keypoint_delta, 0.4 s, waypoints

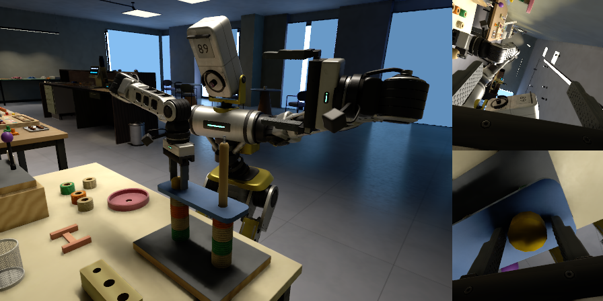R -132 317 755, -1 100 0, -57 -1 82, 60. L 81 34 522, -86 -2 51, -5 -99 -13, 110. Base. Camera 533, 1 28 96, 100 -2 0

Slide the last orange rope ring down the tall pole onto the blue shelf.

R498488501527500529475501469 L500500500 B500500500
